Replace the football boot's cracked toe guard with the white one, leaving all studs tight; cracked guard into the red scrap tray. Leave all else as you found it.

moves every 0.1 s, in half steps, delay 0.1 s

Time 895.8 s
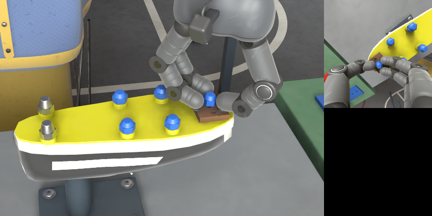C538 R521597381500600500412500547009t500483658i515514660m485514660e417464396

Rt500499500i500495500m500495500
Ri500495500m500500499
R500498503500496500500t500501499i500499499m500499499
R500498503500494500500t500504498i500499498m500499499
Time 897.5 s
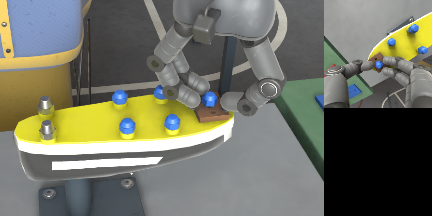C538 R521597381500600500409500542021t500477658i515521660m485521660e417463397

R499498502500506500500
R500498500500508500500t500505500i500496500m500496500
R500498500500506500500m500495500
Rt500505500i500496500m500495500
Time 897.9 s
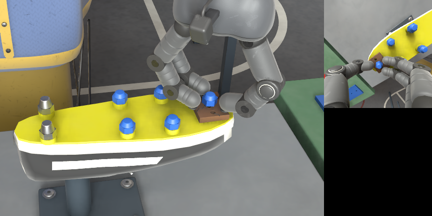C538 R521597380500600500411500546015t500481658i515518660m485518660e417464396

Rt500503500i500496500m500495500
Rt500503500i500496500m500495500
Rt500503500i500496500m500495500
Rt500500501i500496500m500495500
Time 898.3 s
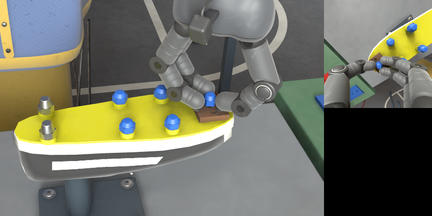C538 R521597381500600500411500547008t500484658i515514660m485513660e416464396

Rt500498500i500496501m500495500
R499500502500498500500i500496501m500494500
R499500502500496500500t500502499i500500499m500499499
R502498501500494500500t500505498i500500498m500498497
R502498501500494500500t500504498i500499498m500498498
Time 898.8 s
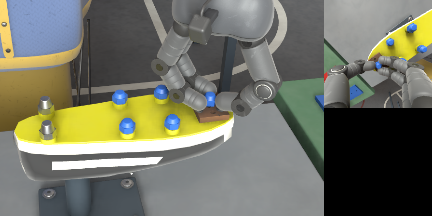C538 R520597381500600500411500545005t500483659i515510660m485510661e416464396

Rt500500499i500499501m500499500
R499498502t500497500i500500501m500500501
Rt500496501i500501501m500501501
Rt500495500i500503500m500503500
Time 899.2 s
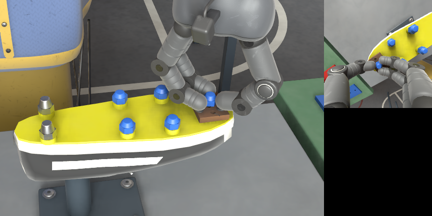C538 R520597381500600500410500543006t500483658i515511660m485511661e417464396

Rt500495500i500505500m500504500
Rt500495500i500510500m500511499
Rt500499500i500507500m500511499
hold
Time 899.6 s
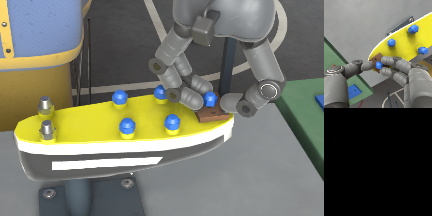C538 R520597380500600500410500543021t500477658i515520660m485520660e417464396

Rm500501500
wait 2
R500498503500504500500
R500498503500506500500t500504500i500495499m500496500
R500498503498506499500t500505500m500495500
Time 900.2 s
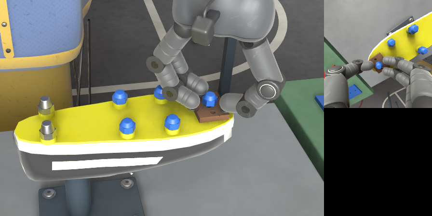C538 R520597381500600500410500544021t500478658i515521660m485521660e417464396

Ri500495500m500495500
Rt500503500i500495500m500495500
Rt500503500i500495500m500495500
Rt500503500i500495500m500495500
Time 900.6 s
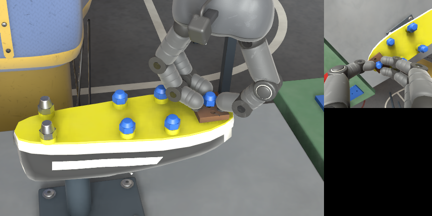C538 R521597381500600500411501546011t500483658i515515660m485516660e416464396

Rt500499500i500495500m500495500
Ri500501500m500495500
R500498503500498500500i500501500m500494500
R502498501500496500500t500502499i500498499m500499499
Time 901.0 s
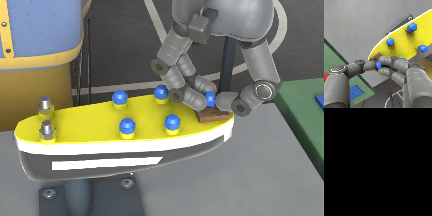C538 R520597381500600500411501546006t500483659i515512660m485511661e416464396

R502498501500494500500t500504498i500496498m500499498
Rt500504498
R499498502500498500500t500501499i500499499m500501499
R499498502500498500500t500497501i500505500m500506500
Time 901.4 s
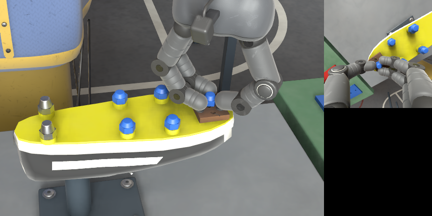C538 R521597381501600500410501543004t500484658i515511660m485511660e416464396

Rt500494501i500509500m500509500
Rt500494501i500509500m500509500
hold
Ri500502500m500502500
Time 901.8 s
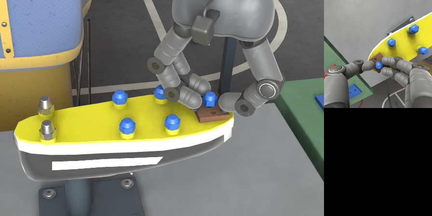C538 R521597381501600500409501543018t500479659i515519660m485519660e416464396

hold
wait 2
R500498503500504500500
R502496501500508500500t500506500i500496500m500496500e506502502
R502496501500508500500i500495500m500495500
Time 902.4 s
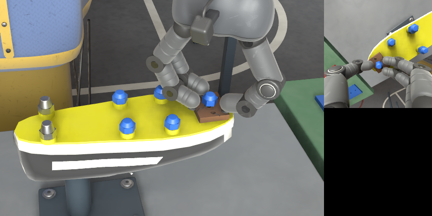C538 R521597381500600500410500544021t500478659i515520660m485520660e416464396

Rt500506500i500495500m500495500
Rt500504500i500495500m500495500
Rt500503500i500495500m500495500
Rt500503500i500495500m500495500
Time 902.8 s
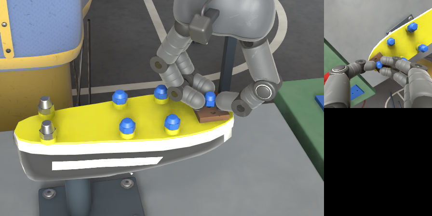C538 R521597381500600500412500547008t500485659i515514660m485514660e416463396

Rt500498500i500495500m500498500
Ri500495500m500501500
R499500502499498502500t500501499i500499499m500499499
R500500503499496502500t500504498i500499498m500498499
R500498503500494500500t500505498i500498498m500496499
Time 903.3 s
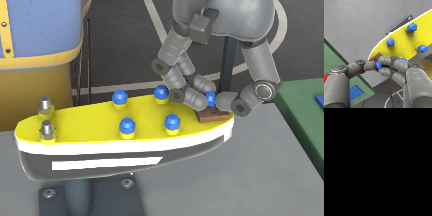C538 R521597381500600499411500545005t500484659i515511660m485512660e417463397

R500498503500494500500m500497499
R500498503500496500500t500501500i500499500m500499500
Rt500498500i500501500m500502500
Rt500496500i500502500m500503500
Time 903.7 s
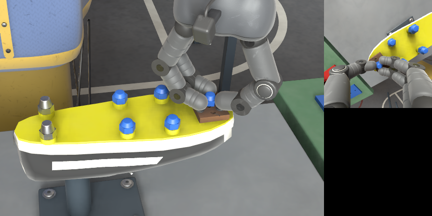C538 R521597381500600500410500543005t500485659i515512660m485512660e417463397

Rt500495500i500503500m500504500
Rt500495500i500504500m500505500
R499498502t500496500i500509500m500507500
Ri500509500m500505500
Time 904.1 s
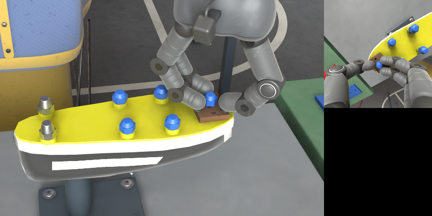C538 R521597381500600500410500543014t500479659i515515660m485516660e417463397

Ri500505500
Ri500501500
Ri500499500
hold
R499498502500504500500
R499498502500506500500t500505500i500496500m500496500
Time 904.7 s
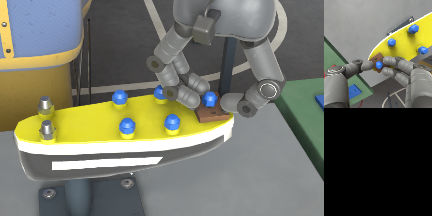C538 R521597381500600500410500543021t500478659i515521660m485520660e417463397

R499498502500506500500i500495500m500495500
Rt500505500i500495500m500495500
Rt500503500i500495500m500495500
Rt500503500i500495500m500495500
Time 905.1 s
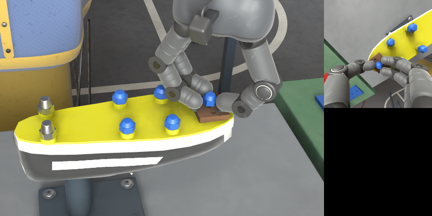C538 R520597380500600500411500546010t500483659i515516660m485515660e417463396

Rt500503500i500495500m500495500
Rt500498500i500495500m500495500
Ri500495500m500494500
R500498503500498500500t500501499i500499499m500499499
R502498501500496500500t500504498i500499498m500498498
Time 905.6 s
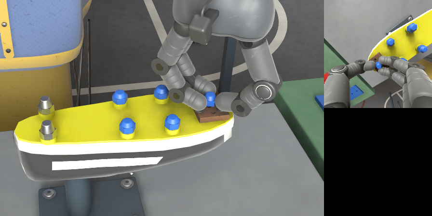C538 R520597381500600500411500546006t500482659i515510661m485511661e417463397

R502498501500496500500t500506497i500498497m500497497
R502498501500496500500t500503498i500498498m500497498
R499498502500496500500t500499500i500499500m500499500
Rt500497501i500501501m500501501
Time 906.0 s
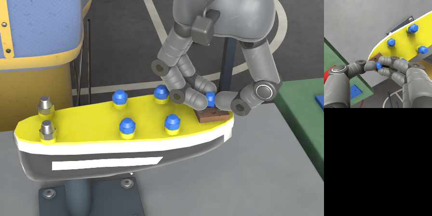C538 R521597381500600500410500544004t500485658i515511659m485511660e417463397

Rt500496501i500502501m500502501
Rt500496500i500504500m500504500
Rt500495500i500505500m500505500
Rt500496500i500509500m500510499
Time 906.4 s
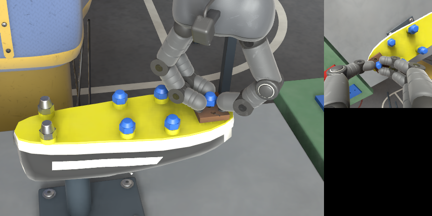C538 R520597381500600500410500543011t500480659i515513660m485514661e417463397

Rt500498500i500507500m500510499
Ri500504500m500506499
Rt500501500m500501500
Rm500498500
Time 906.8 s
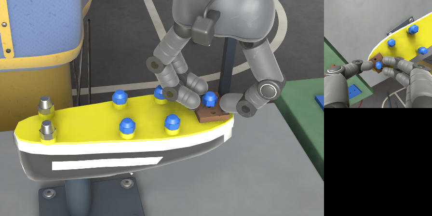C538 R520597381500600500410500543022t500477658i515520660m485523660e417463397

hold
R500496503498504499500
R502496501498506499500t500504500i500496500m500496500
R500498503500506500500i500495500m500495500
Rt500504500i500495500
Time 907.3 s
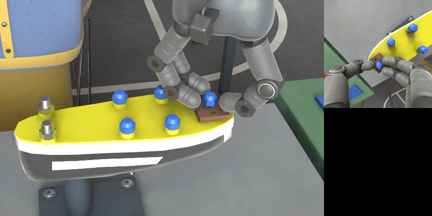C538 R521597380500600500411501545017t500480659i515519660m485519660e416463397

Rt500503500i500495500m500495500
Rt500503500i500495500m500495500
Rt500503500i500495500m500495500
Rt500504500i500495500m500495500
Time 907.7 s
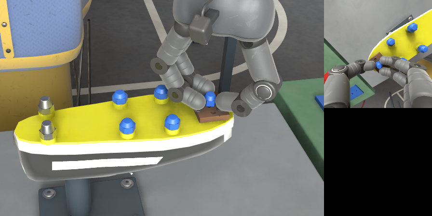C538 R521597381500600500411500546006t500484659i515512661m485512660e416464396

Rt500499500i500500499m500495500
R500498503500498500500i500501499m500495500
R500498503500496500500t500502499i500498499m500499499
R502498501500496500500t500505498i500495499m500499498
R500498500500496500500t500504498i500496499m500499499
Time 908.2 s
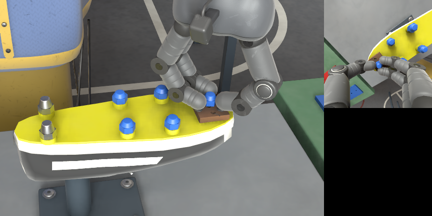C538 R521597381500600500410500544005t500484659i515512660m485510661e417463396

Rt500500499i500500499m500499500
R499498502500498500500t500497501i500502500m500500501
Rt500496500i500503499m500502500
Rt500495500i500504500m500503500
